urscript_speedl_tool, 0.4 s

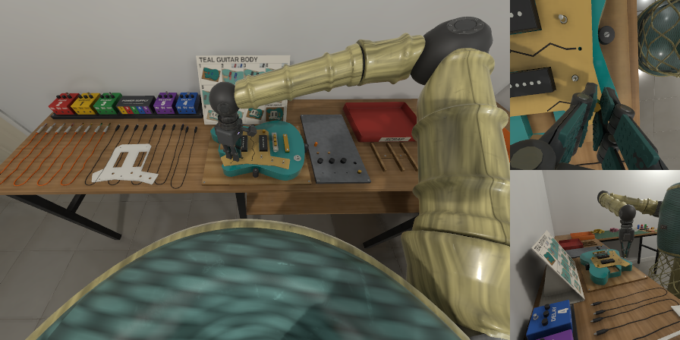R -79 523 437, 0 100 1, -40 0 -92, 8. Base. Head 7 55. Camera 636, 0 82 57, 100 0 0

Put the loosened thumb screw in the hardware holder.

speedl(in_tool([0.221, -0.099, -0.032, 0.00, 0.00, 1.62]), a=5)
rq_move(255)
set_base([0.000, 0.000, 0.000])
set_head([0.00, 0.00])
